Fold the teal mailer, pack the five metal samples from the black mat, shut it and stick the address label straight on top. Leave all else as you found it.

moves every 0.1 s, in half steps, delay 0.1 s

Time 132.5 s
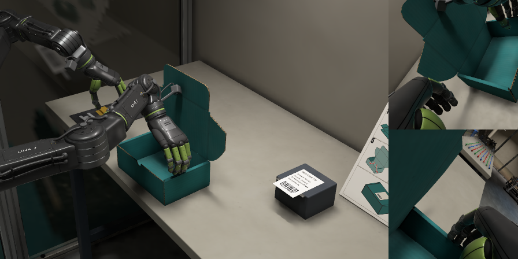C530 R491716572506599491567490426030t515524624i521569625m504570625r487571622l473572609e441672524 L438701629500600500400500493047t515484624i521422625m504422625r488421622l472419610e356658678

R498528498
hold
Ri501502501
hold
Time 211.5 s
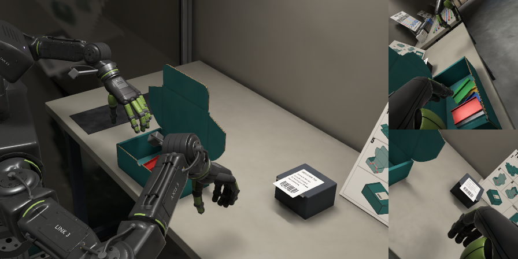C530 R510701512500600500570500571036t515521624i521573625m504573625r487573622l473575609e468673426 L453707611512598487430517569096t515512623i520398625m504394625r488393622l472396603e363667663

L542500501502508498500 B486494520
L544498501500506500500 B486493520
L544498501500506500500 B485493520
L546498499500508500500 B484493521
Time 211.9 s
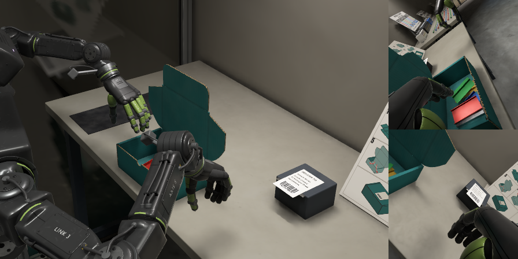C530 R507700515500600500566500575036t515521624i521573625m504573625r487573622l473575609e469673426 L452707611512599488430517569096t515512623i520398625m504394625r488393622l472396603e361664659

L544496499500508498500e548482498 B485493521
L544498501500508498500 B485494521
L546498501500508500500 B485494520
L546500503500508500500 B485493520
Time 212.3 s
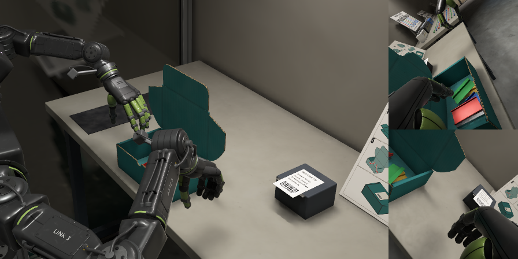C530 R502701518500600500561500579036t515521624i521573625m504573625r487573622l473575609e470673427 L452707611512599488430517569096t515512623i520398625m504394625r488393622l472396603e359661650

L544498501500508498500 B485493520
L542498499500508498500 B486494520
L540498499500508500500 B486494519
L540498503500506500500e545496493 B487494518
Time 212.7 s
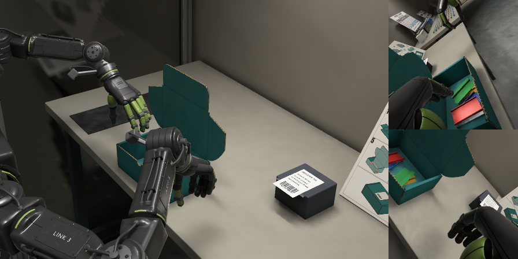C530 R498701520500600500556500583036t515521624i521573625m504573625r487573622l473575609e471673427 L452707610512598488430517569096t515512623i520398625m504394625r488393622l472396603e358661645

L536498501500506500500e541496493 B487494517
L534498500500506500500e541498493 B488495517
L532498500500506498500 B489495516
L530498502500506498500 B490496514
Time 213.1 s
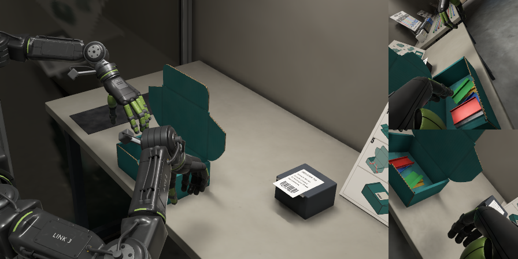C530 R494701521500600500552500586036t515521624i521573625m504573625r487573622l473575609e472672428 L452707610512599487430517569096t515512623i520398625m504394625r488393622l472396603e357660638

L528500502500504500500 B490496512
L524498500502504500500 B491496511
L518498499502504500500 B493497510
L516498501 B494497509
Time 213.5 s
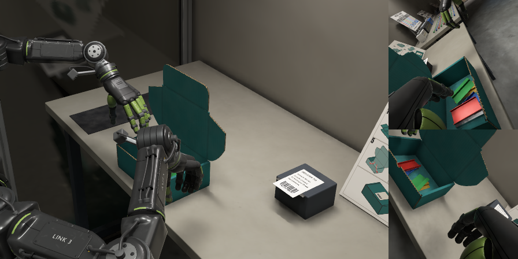C530 R491701523500600500548500588036t515521624i521573625m504573625r487573622l473575609e473672428 L452707610512599488430517569096t515512623i520398625m504394625r488393622l472396603e357661631

L514498503500502500500 B495498507
L510496499 B496498506
L506496498500502498500 B497499504
L502498500
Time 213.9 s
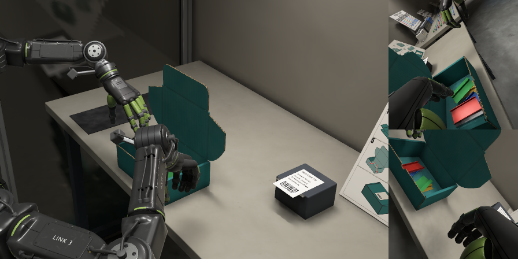C530 R489701523500600500546500589036t515521624i521573625m504573625r487573622l473575609e474672428 L452707610512599488429517569096t515512623i520398625m504394625r488393622l472396603e357661629

hold
hold
hold
hold
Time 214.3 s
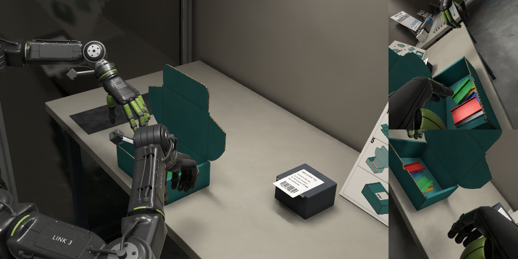C530 R489701523500600500546500589036t515521624i521573625m504573625r487573622l473575609e474672428 L452707610513598488430517569096t515512623i520398625m504394625r488393622l472396603e357662628

hold
hold
hold
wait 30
R500470532504506496500t500502500r500499500 L498496500t500487501i500505500m500508500r500507500l500505503
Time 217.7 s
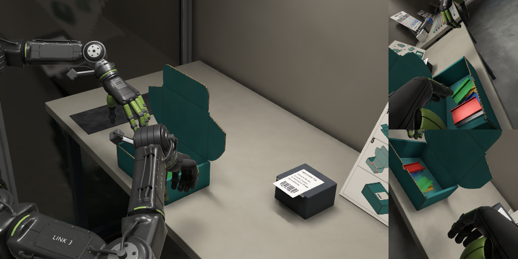C530 R489701523500600500546500589036t515521624i521573625m504573625r487573622l473575609e474672428 L452707610512599488430517569096t515512623i521397625m504394625r488393622l472396603e357662628

R501440566509512493500t500501500i500499500m500499500 L498494500t500482501i500510500m500513500r500512500l500509505
R500430580509514493500 L498494502t500484501m500512500l501509504
R500432580511516493500t500499500 L498494500t500486500i501506498m500512500r500510499l501509504
R502430578511516491500 L498492498t500487500i501508499m500512500r500511500l500509502
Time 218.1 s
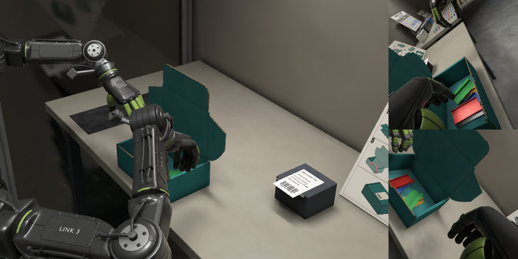C530 R490691535504600505552494585035t515522624i521572625m504572625r487572622l473575609e478669440 L452706610512599488430517569074t515496624i520408626m504406625r488404622l472405607e357662628

R503430574511514491500 L498492498t500489500i500512500m500512500r500511500l500515501
R501432574511514491500e504456577 L496494500t500497500i500513500m500512500r500512500l500512500
R500432576511514491500 L498494500t500498500i500505500m500505500r500510500l500505500
R500432576511514491500 L498494500t500498500i500505500m500504500r500505500l500501500
